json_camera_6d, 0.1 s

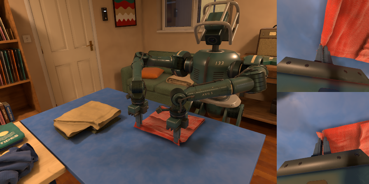R 6 168 924, 6 93 37, 63 -32 70, 5. L 174 213 791, 6 93 37, 64 -32 70, 4. Base. Camera 1311, -6 -93 -37
{"right": {"position": [0.006, 0.168, 0.924], "rotation": [-0.771, -0.195, 0.606, 0.634, -0.319, 0.705], "gripper": 0.005}, "left": {"position": [0.174, 0.213, 0.791], "rotation": [-0.770, -0.193, 0.608, 0.636, -0.316, 0.704], "gripper": 0.004}, "base": [0.000, 0.000, 0.000]}

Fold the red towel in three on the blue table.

{"right": {"position": [0.009, 0.151, 0.922], "rotation": [-0.771, -0.196, 0.606, 0.634, -0.319, 0.704], "gripper": 0.007}, "left": {"position": [0.176, 0.196, 0.789], "rotation": [-0.770, -0.192, 0.608, 0.635, -0.318, 0.704], "gripper": 0.000}, "base": [0.000, 0.000, 0.000]}
